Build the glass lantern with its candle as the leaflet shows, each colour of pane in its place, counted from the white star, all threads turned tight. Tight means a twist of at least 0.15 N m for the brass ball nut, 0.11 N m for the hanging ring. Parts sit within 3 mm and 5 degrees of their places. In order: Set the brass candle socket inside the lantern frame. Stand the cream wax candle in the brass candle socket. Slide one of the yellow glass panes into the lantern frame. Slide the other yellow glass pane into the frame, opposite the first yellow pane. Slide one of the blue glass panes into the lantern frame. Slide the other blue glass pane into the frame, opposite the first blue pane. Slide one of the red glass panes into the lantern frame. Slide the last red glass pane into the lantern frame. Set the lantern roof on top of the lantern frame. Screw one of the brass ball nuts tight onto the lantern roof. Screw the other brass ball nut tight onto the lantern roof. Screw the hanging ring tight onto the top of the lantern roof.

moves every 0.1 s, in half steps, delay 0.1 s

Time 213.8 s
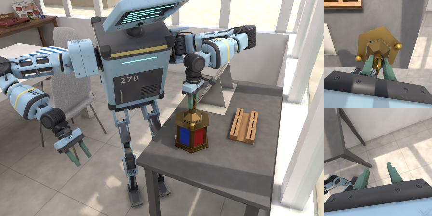C533 R410678426549581468446500416050e325593477 L528649481499600501423500436027e592582522

L498500499500612500500e501506496
L498500499500612500500
L498500499498614499500e501504498
L498500499498614499500
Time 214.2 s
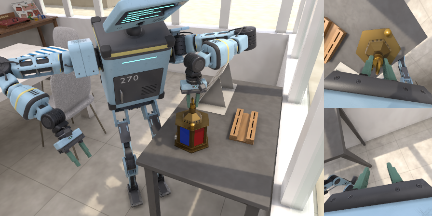C533 R410678426549581468446500416050e325594477 L528649481499600501400499503027e593584522

L498500499500614500500
L498500499500614500500e501508498
L498500499500612500500
L498500499500612500500e502502501
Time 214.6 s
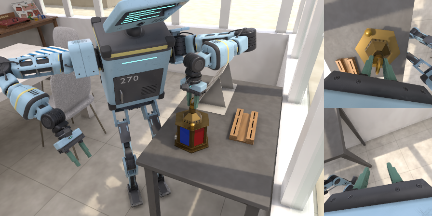C533 R409678426549581468446500416050e325593477 L528649481500600501444499583027e593586521

L498502499499612502500
L498502499500614500500
L498502499500614500500e501504498
L498502499500614500500
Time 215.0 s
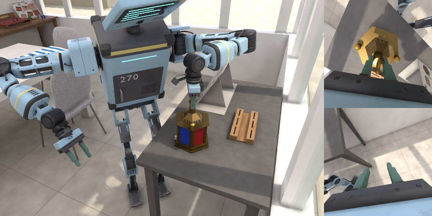C533 R409678426549581468446500416050e325594477 L528649481500600501524499597027e593587522

L498502499500612500500
L497502500500612500500
L497502500500614500500e502502501
L497502500500614500500
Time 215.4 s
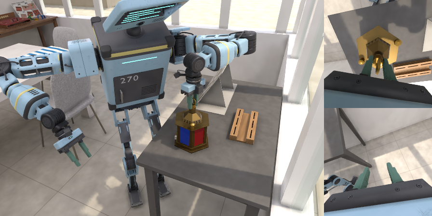C533 R410678426549581468446500416050e325594477 L528649481500600501588500547027e593588521

L499502502500614500500
L500502500500612500500
L500502500500614500500e498502499
L500502500500614500500
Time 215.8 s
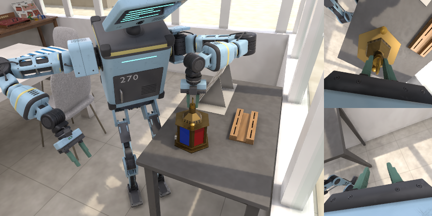C533 R409678426549581468446500416050e325594477 L528649481499600501594501466027e593590522

L500502500501610498500
L500502500500574500500
L500502500500532500500
hold
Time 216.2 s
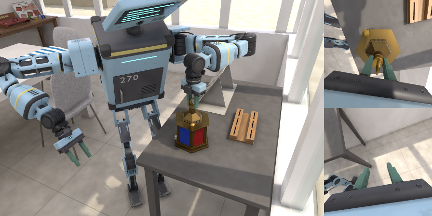C533 R409678426549581468446500416050e325594477 L528649481499600501563501422027e593591521

hold
L500502500500498500521
hold
hold
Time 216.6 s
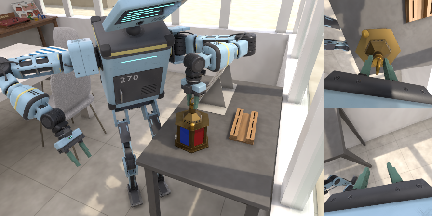C533 R409678426549581468446500416050e325594477 L528649481499600501563501422038e594591521

hold
L500498500500496500500
L500498500500462500500
L500500500500418500500e498492499
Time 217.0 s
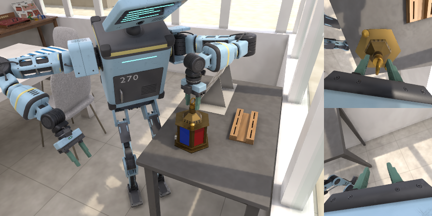C533 R409678426549581468446500416050e325594477 L528649481499600501566501425048e594591521

L500502500500394500500
L500500500500388500500
L500498500500388500500e499488502
L500500500502388501500
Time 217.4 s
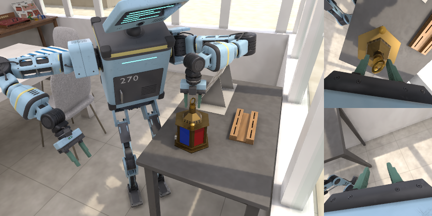C533 R409678426549581468446500416050e325593477 L528649481500600501600500502048e593589521

L500500500500388500500
L499502502500386500500e502494501
L500500500500386500500
L500498500500386500500
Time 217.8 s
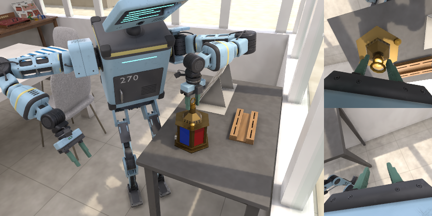C533 R409678426549581468446500416050e325594477 L528649481500600501565499576048e593588521

L500498500500388500500e500490503
L500500500500388500500
L501500498500386500500
L500504500500386500500e500492500
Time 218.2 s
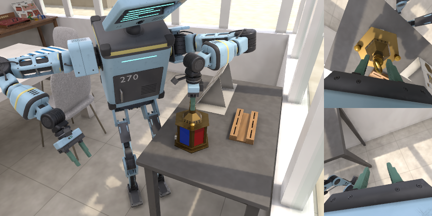C533 R409678426549581468446500416050e325594477 L528649481500600501487499599048e593587521

L500500500500388500500
L500498500500388500500
L500498500499386502500e500490503
L500500500500386500500
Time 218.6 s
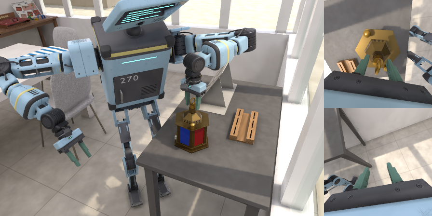C533 R409678426549581468446500416050e325593477 L528649481499600501418499557048e593585522

L500500500500388500500
L498498499500388500500
L500502500500386500500e498492499
L500500500500386500500
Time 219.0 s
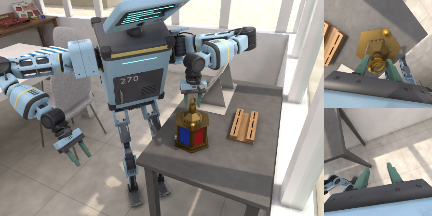C533 R409678426549581468446500416050e325593477 L528649481500600501403500477048e592584522

L500500500500388500500e496490499
L500502500500388500500
L500500500500386500500e497490500
L500500500500388500500
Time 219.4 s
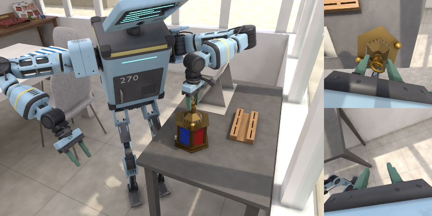C533 R409678426549581468446500416050e325594477 L528649481500600501452501412048e592582522

L500498500500388500500e499490502
L500500500500390500500
L500500500500424500500
L500500500500468500500
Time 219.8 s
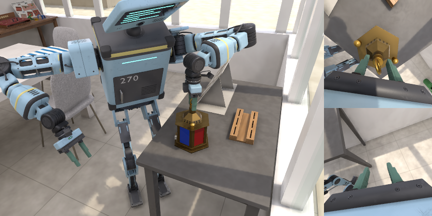C533 R409678426549581468446500416050e325593477 L528649481500600501519501402048e592580522

Le499490502
L500500500500500500468
hold
hold
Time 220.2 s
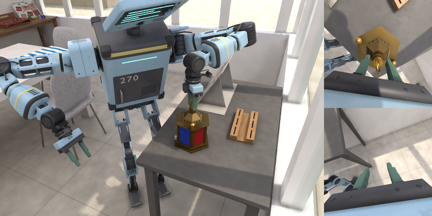C533 R409678426549581468446500416050e325594477 L528649481500600501526501403031e591579522

hold
L500500500500504500500
L500500500500538500500
L500500500500582500500
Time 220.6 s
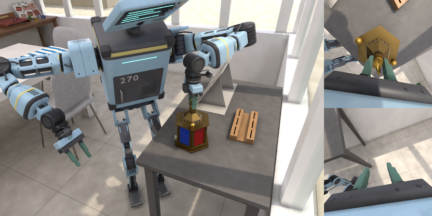C533 R409678426549581468446500416050e325594477 L528649481500600501515501401027e592580522

L500500500500606500500
L500500500500612500500e501510498
L500500500500614500500
L501500498500614500500e501506498
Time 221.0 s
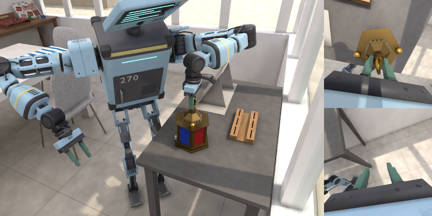C533 R410678426549581468446500416050e325594477 L528649481500600501439500421027e592582522

L501500498500612500500
L501500498500612500500e501504498
L500500497500614500500
L500500497500614500500
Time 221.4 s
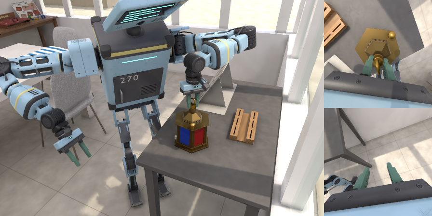C533 R409678426549581468446500416050e325594477 L528649481499600501402500482027e592583522

L500500497498614499500e501506498
L498500499498612499500
L498500499500612500500
L498500499500614500500e500506497
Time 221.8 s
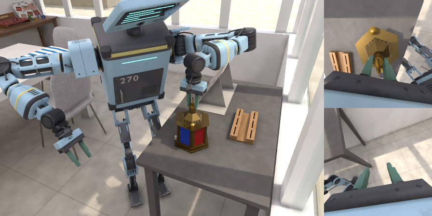C533 R410678426549581468446500416050e325594477 L528649481500600501421499561027e593585522

L498500499500614500500
L498500499500614500500e502500501
L498500499499614502500
L498500499500612500500
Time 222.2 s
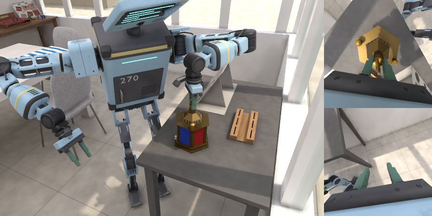C533 R410677426549581468446500416050e325593477 L528649481500600501493499600027e593586522

L497500500500612500500
L497500500500614500500e501504498
L497502500500614500500
L497502500500614500500e501506498
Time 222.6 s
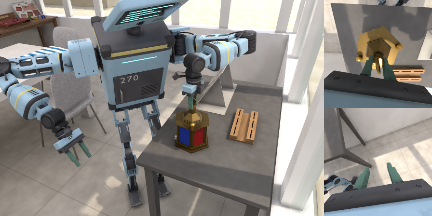C533 R409678426549581468446500416050e325594477 L528649481500600501569499572027e593588521

L497502500500614500500
L499502502500614500500e502506501
L499502502500612500500
L499502502500612500500e498504499
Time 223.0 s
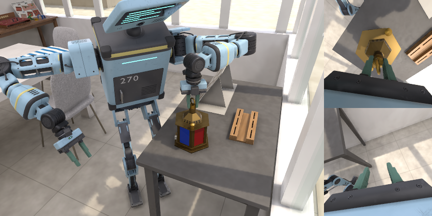C533 R409678426549581468446500416050e325593477 L528650480500600501599500487027e593590521

L499502502500614500500
L499502502500612500500
L500502500500576500500e500502500
L500502500500530500500
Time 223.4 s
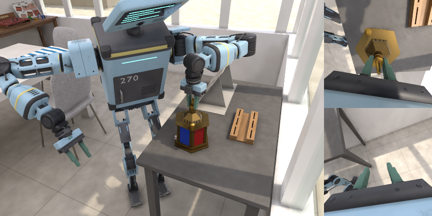C533 R409678426549581468446500416050e325593477 L528650481500600501565501424027e593591521

L500502500500506500500
hold
L500502500500500500521
hold
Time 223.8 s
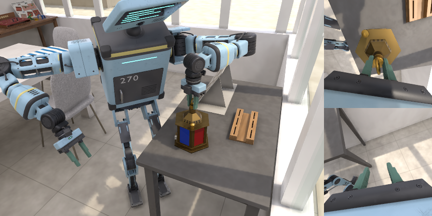C533 R409678426549581468446500416050e325593477 L528650481500600501562501422033e593590521

hold
hold
L500498500500496500500
L500498500500466500500
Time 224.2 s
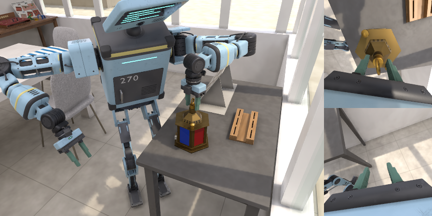C533 R409678426549581468446500416050e325593477 L528650481500600501563501422048e593591521

L500500500500426500500
L500502500500404500500e498496499
L500500500500400500500
L500498500500400500500e500488503
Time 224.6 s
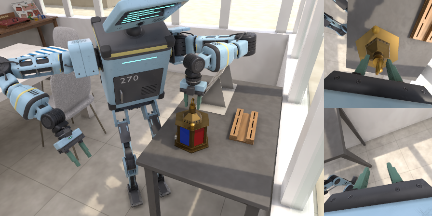C533 R409678426549581468446500416050e325593477 L528650480500600501594500466048e593590521

L500500500502400501500
L500500500500400500500
L499504502500400500500e502494501
L500498500500400500500
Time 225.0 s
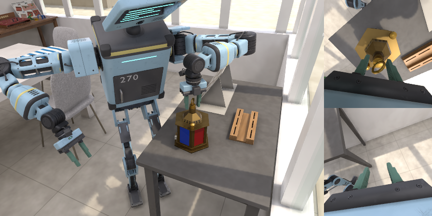C533 R409678426549581468446500416050e325594477 L528650481500600501593500538048e593589521

L500498500500398500500
L500500500500398500500
L500500500499400502500e499494502
L500500500499400502500
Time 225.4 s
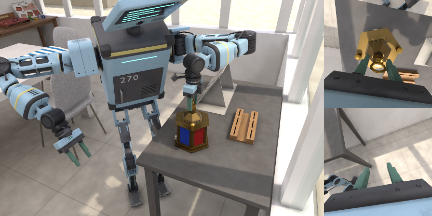C533 R409678426549581468446500416050e325594477 L528650481500600501533499594048e593588521

L500500500500400500500
L500498500500400500500e499488502
L500500500500398500500
L500500500500398500500
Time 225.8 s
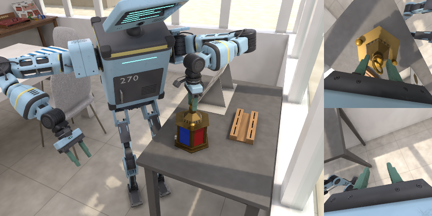C533 R409678426549581468446500416050e325593477 L528649481500600501460499592048e593586522

L500502500500402500500e498494499
L500500500500434500500
L500500500500472500500
hold
